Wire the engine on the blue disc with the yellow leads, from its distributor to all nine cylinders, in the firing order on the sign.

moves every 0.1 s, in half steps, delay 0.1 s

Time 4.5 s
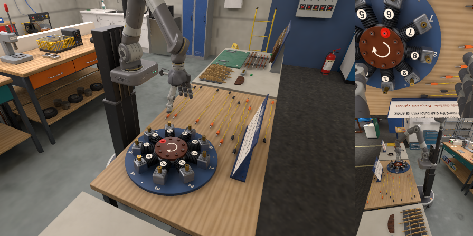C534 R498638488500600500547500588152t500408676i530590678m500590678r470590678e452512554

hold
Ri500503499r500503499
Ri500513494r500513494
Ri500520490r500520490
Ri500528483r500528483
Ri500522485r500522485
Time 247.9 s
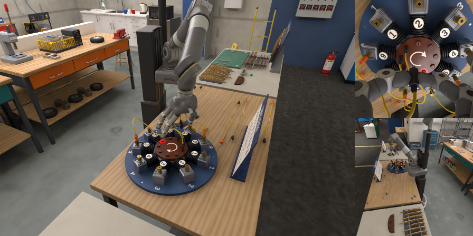C534 R499648443493598517404498471008t500483658i530595676m500514660r470595676e522544519

R488586501519508506500
R500588500518502505500
R502586499518500505500
R500582500515500504500
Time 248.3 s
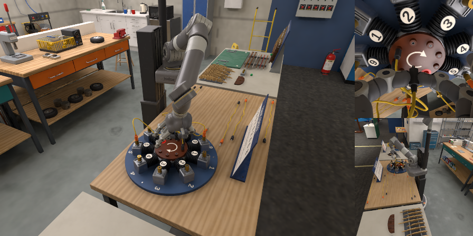C534 R497667443490594532402497478008t500483658i530595676m500514660r470595676e522562507

R500572500511500502500
R500548500
R500526500
R501510502
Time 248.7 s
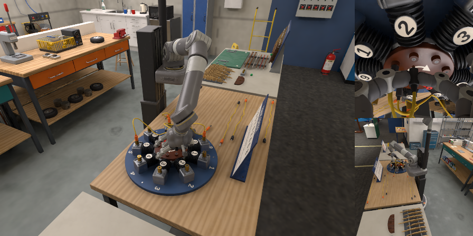C534 R497680443489591539403497478008t500483658i530595676m500514660r470595676e522572503

hold
hold
hold
R500500500
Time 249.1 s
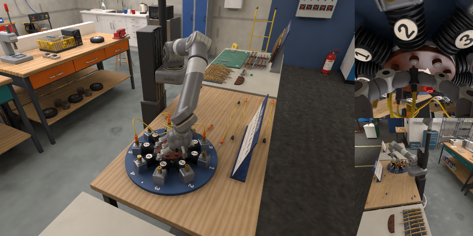C534 R497681443489592538403497478008t500483658i530595676m500514660r470595676e522572503

R500504500501500502500
R498508501502500503500
R498510501
R498510501
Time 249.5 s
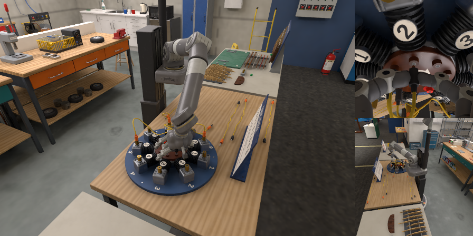C534 R496682443487591539403496478008t500483658i530595676m500514660r470595676e522574502

R498512501
R500512500
R500514500
R500516500
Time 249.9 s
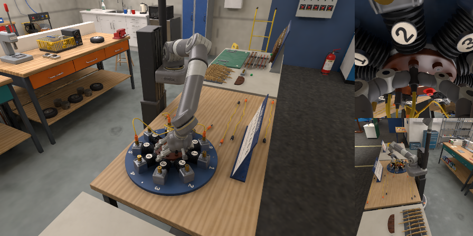C534 R496684444487591539403496478008t500483657i530595676m500515659r470595676e522575502

R500518500
R500522500
R500522500
R500522500
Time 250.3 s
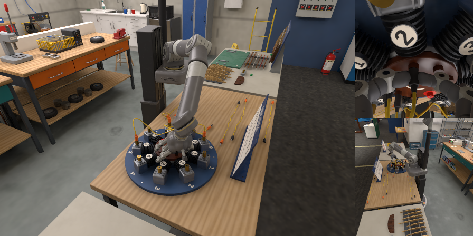C534 R497686444487591539403496478008t500483657i530595676m500515659r470595676e522576501

R500526500
R500532500
R499502498m500462472r500499500
hold
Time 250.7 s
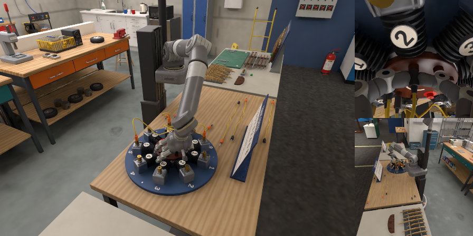C534 R496686444487591538403496478008t500483657i530595676m500515659r470595676e522575501

hold
hold
hold
hold
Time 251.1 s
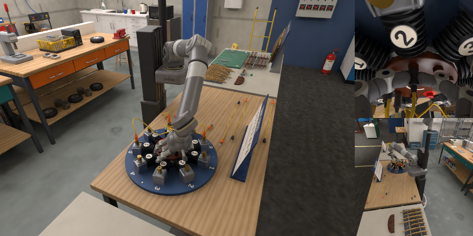C534 R496686443487591539403496478008t500483657i530595676m500514660r470594676e522575502

R500500500
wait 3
Rt500515491m500475484
Rt500503499m500495498
Rt500499500m500501500
Rt500497500m500502500
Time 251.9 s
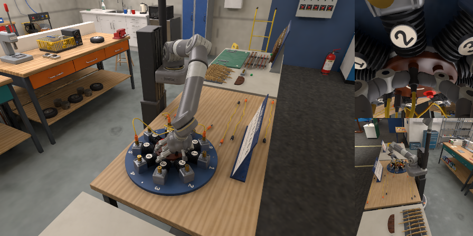C534 R496685443487591539403496478010t500482658i530595676m500515660r470594676e522575502

Rt500496500m500502500
R500502500t500494500i500505497m500506500r500506497
Rt500484500i500516491m500516500r500518491
Rt500481505i500517491m500522506r500520489
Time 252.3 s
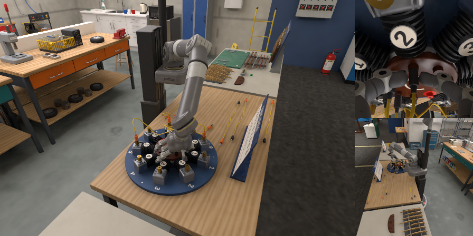C534 R496686443487591539403496478024t500475658i530600673m500522660r470601673e522576501

Rt500481512i500516490m500521514r500518488
Rt500486514i500514490m500515514r500512491
Ri500512491r500510492
Rt500496505m500511507
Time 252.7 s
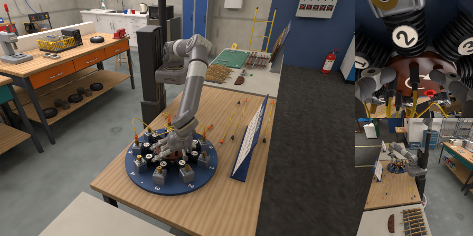C534 R497684443487591539403495478057t500456671i530620661m500536672r470621661e522575502

Ri500504496m500513505r500504497
Rm500515505r500502498
Ri500501499m500516504
Rt500500498m500518504r500501499
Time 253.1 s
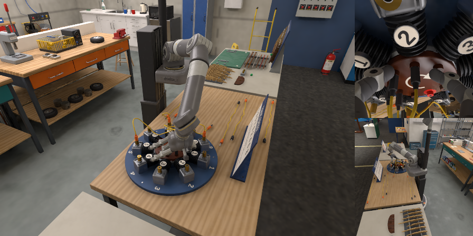C534 R497684443486591538403495477058t500456673i530624657m500536674r470622659e523575502

Rt500498499m500520504r500504496
Rt500497499m500521504r500504496
R492510503t500498500m500522503
R491504497t500499501m500523503
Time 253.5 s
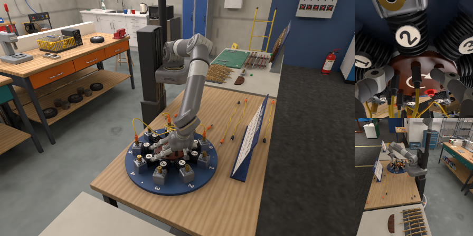C534 R498684443486591538403495477062t500454672i530625657m500539675r470622659e523575502

R492488488503502493500m500524503r500503497
R493460476501502484500m500524502r500503497
R505436475502502474500m500515500
R526422489500500468500m500491498
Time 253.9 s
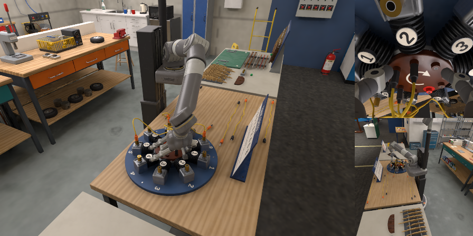C534 R498676439496592540402505478085t500453673i530624657m500561678r470621660e516573501

R548424510498500470500m500484498r500503497
R563432535497502475500m500486498
R570442549499502481500
R569444552499502484500r500503497
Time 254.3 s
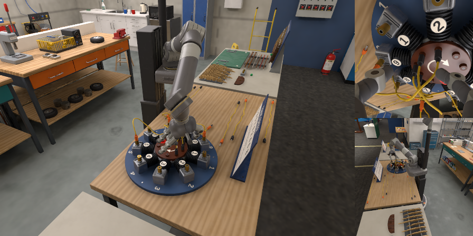C534 R511660445514592538405523479070t500453673i530624657m500546675r470620661e516557508

R569444552498502482500m500498500
R571444554498502482500m500499500r500503497
R571444554499502484500r500503497
R569444552499504484500r500506495
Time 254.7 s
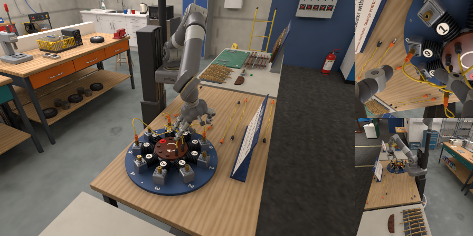C534 R527648456526590535409535479069t500453673i530624657m500545675r470618663e519542520

R569444552498504482500
R568444550499502484500r500508493
R568440546499502484500r500503497
R565432538498502487500
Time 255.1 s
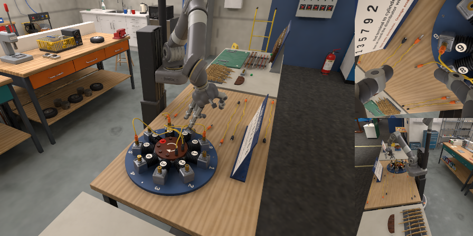C534 R543635467538587532413546481069t500453673i530624657m500545675r470625657e519530533

R560422527499502491500
R553412514501502494500
R550422512498502504500
R552452527486502522500e500466563
